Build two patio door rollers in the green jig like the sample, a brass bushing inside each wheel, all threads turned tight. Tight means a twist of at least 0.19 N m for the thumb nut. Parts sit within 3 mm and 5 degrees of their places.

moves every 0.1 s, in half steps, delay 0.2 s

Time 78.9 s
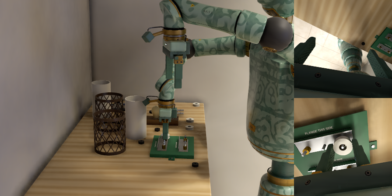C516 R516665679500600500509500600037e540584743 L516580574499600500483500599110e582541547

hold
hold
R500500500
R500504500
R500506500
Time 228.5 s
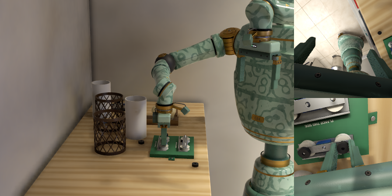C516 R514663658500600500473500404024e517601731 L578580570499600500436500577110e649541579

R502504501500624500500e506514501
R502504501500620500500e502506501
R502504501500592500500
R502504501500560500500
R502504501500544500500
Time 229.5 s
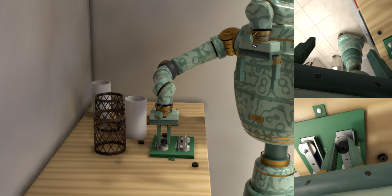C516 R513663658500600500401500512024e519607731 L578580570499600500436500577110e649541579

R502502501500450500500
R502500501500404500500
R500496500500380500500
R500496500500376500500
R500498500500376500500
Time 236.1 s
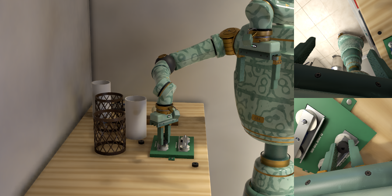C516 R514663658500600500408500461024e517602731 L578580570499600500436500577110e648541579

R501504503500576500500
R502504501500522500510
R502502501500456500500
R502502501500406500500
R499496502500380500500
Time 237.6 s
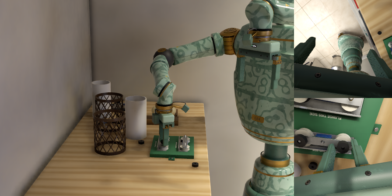C516 R514664659500600500558500419034e514591729 L578580570499600500436500577110e649541579

R500498500500376500500
R502498501500376500500
R500498500500376500500
R500500500500376500500
R500498500500376500500
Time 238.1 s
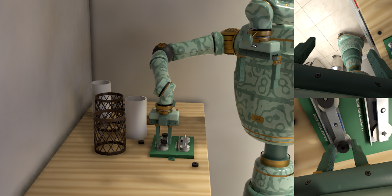C516 R514663658500600500600500506034e514586727 L578580570499600500436500577110e648541579

R502498501500376500500
R502498501501376498500
R500498500500376500500
R499500502500376500500
R502500501500376500500
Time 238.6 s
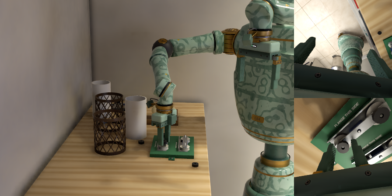C516 R514663658500600500528500596034e513581726 L578580570499600500436500577110e649541579

R502498501502376501500
R500498500502376501500
R500500500500384500500
R500498500500426500500
hold
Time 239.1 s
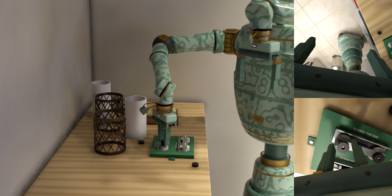C516 R514663658500600500427500569034e514577724 L578580570499600500436500577110e649541579

R502498501500496500500
hold
R500500500500508500484
R499500502500550500500
R499500502500596500500
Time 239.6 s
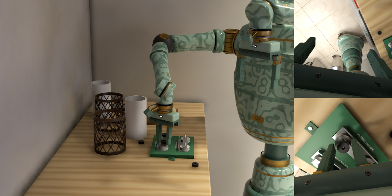C516 R514663658500600500423500563023e514576723 L578580570499600500436500577110e649541579

R502500501500618500500
R502502501500624500500
R502502501500624500495
R502502501500624500500
R502502501500624500500e500526509
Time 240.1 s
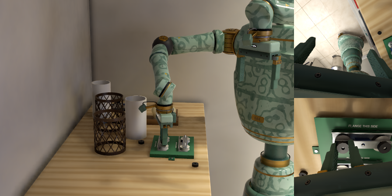C516 R514663659500600500507500600023e514580725 L578580570499600500436500577110e648541579

R502502501500624500500
R502502501500626500500
R502502501499626502500
R500502500499624502500
R500502500500624500500
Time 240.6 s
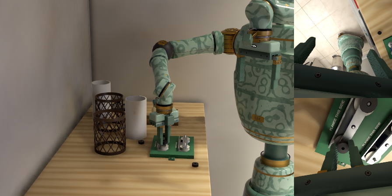C516 R514663659500600500593500538023e514585727 L578580570499600500436500577110e649541579

R500502500500624500500
R500502500500624500500
R500502500500626500500
R502502501500626500500
R502502501500624500500
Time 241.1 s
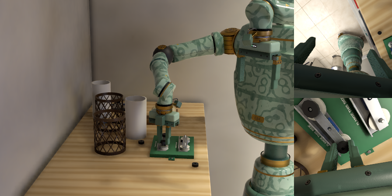C516 R514663658501600500575499433023e514591729 L578580570499600500436500577110e649541579

R501502503502624501500
R501502503502624501500
R502502501500626500500
R502502501500624500500
R502502501500624500500
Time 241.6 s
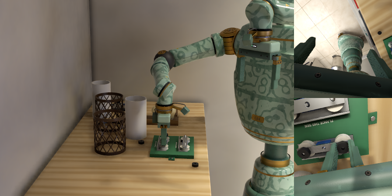C516 R514663658500600499462499408023e516597730 L578580570499600500436500577110e649541579

R502502501500624500500
R502502501500626500500
R501504503500624500500
R501504503500616500500
R501504503501576498500
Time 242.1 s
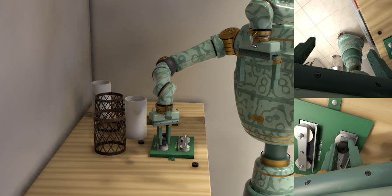C516 R513663658500600499400500493023e518604731 L578580570499600500436500577110e649541579

R504502502501522498511
R504502502500456500500
R502500501500404500500
R500496500500380500500
R499496502500376500500
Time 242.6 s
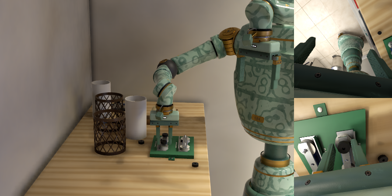C516 R514664659500600500402500482034e518604731 L578580570499600500436500577110e648541579

R499498502500376500500
R500498500500374500500
R501498498500376500500
R500498500500376500500
R502498501500376500500
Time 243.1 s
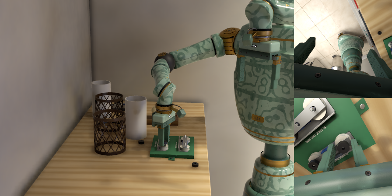C516 R514664658500600500484500401034e516597730 L578580570499600500436500577110e649541579

R502498501500376500500
R500498500500376500500
R500498500500376500500
R500498500500376500500
R502500501500376500500
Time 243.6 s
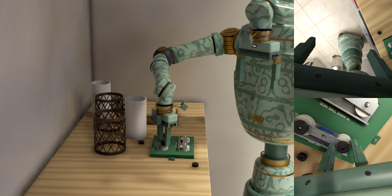C516 R514663658500600500575500433034e514590729 L578580570499600500436500577110e649541579

R502500501500376500500
R500498500500374500500
R500498500500374500500
R500498500500376500500
R501498503501378498500
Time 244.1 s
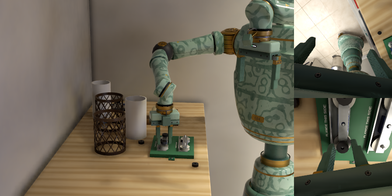C516 R514663658500600500592500539034e514585727 L578580570499600500436500577110e649541579

R501498503501376498500
R500498500500376500500
R500500500500376500500
R500500500500376500500
R500500500500376500500
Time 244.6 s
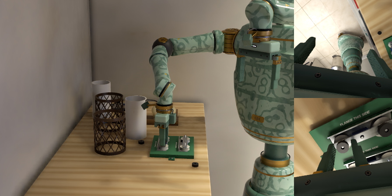C516 R514663659500600500506500600034e514580725 L578580570499600500436500577110e649541579

R500498500500374500500
R502498501500384500500
R502498501500426500500
hold
hold
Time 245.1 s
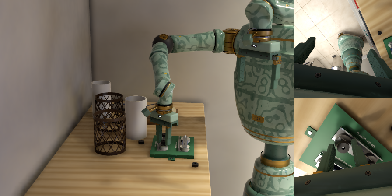C516 R514663659500600500421501561034e514576724 L578580570499600500436500577110e649541579

R500500500500500500500
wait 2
R501498503500550500484
R501500503500600500500
R502500501500622500500
R502500501500624500500
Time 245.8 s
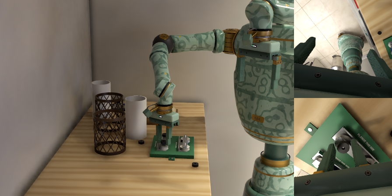C516 R514663659500600500435501576024e514577724 L578580570499600500436500577110e649541579

R500502500500626500500
R500502500500624500500
R502502501500624500500
R502502501500624500500
R502502501500626500500
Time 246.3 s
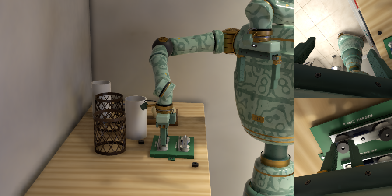C516 R514663659500600500549500587024e514582726 L578580570499600500436500577110e649541579

R502502501500626500500
R500502500500624500500
R500502500500624500500
R500502500500624500500
R502502501500624500500
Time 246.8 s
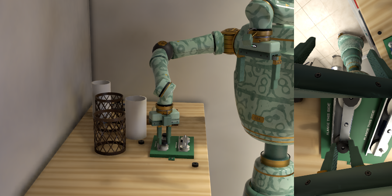C516 R514663659500600500600500505024e514586728 L578580570499600500436500577110e649541579

R502502501500626500500
R502502501500626500500
R502502501500624500500e506532507
R502502501500624500500
R502502501500624500500
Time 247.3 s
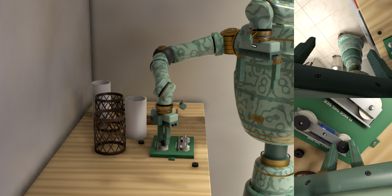C516 R514663658500600500538500408024e515593729 L578580570499600500436500577110e649541579

R502502501500624500500
R502502501500624500500
R502502501500624500500
R502502501500624500500
R502502501500624500500
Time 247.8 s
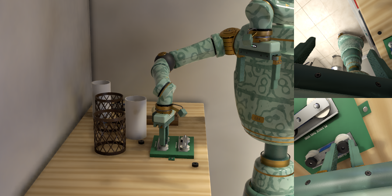C516 R514663658500600500434500425024e516600731 L578580570499600500436500577110e649541579

R502502501500626500500
R501502503500618500500
R501502503500574500500
R501502503500520500510
R502502501500456500500
